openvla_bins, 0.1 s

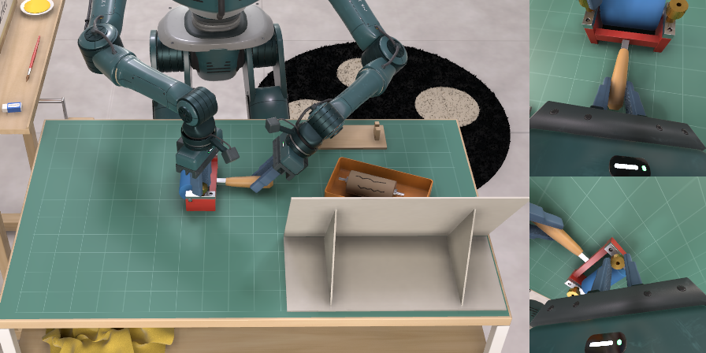R -131 17 1824, -1 72 69, -45 61 -65, 23. L -17 11 1908, -69 61 39, -1 -55 84, 25. Base. Camera 1344, 2 -72 -69

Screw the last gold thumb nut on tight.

128 128 128 128 128 128 0 128 128 128 128 128 128 1 128 128 128
